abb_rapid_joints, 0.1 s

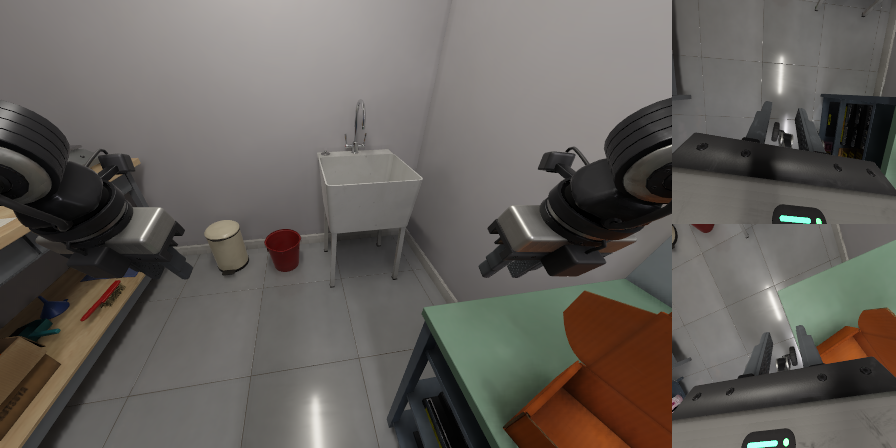R joints 124 71 -105 135 -88 85 -117, 369 -250 1127, 34 0 -94, 0 -100 -1, 34. L joints 135 69 -119 135 -87 81 -117, 369 250 1125, 34 0 -94, 0 -100 0, 34. Torso joints 482. Base. Head 0 35. Camera 131 0 1372, 82 0 -57, 0 -100 0
T_ROB_R: MoveAbsJ [123.8,71.1,-105.3,134.8,-88.4,85.1,-116.6], vmax, fine, tool0;
T_ROB_R: g_MoveTo 34.0;
T_ROB_L: MoveAbsJ [135.4,69.1,-118.7,134.8,-86.9,80.6,-117.0], vmax, fine, tool0;
T_ROB_L: g_MoveTo 33.9;
Set_torso [481.6];
Set_base [0.0,0.0,0.0];
Set_head [-0.1,34.5];

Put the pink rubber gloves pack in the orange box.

T_ROB_R: MoveAbsJ [123.8,71.3,-105.2,135.2,-88.4,85.1,-116.5], vmax, fine, tool0;
T_ROB_L: MoveAbsJ [135.6,69.2,-118.6,135.0,-86.8,80.8,-116.9], vmax, fine, tool0;
Set_base [-24.0,-0.6,1.2];
Set_head [0.0,34.3];
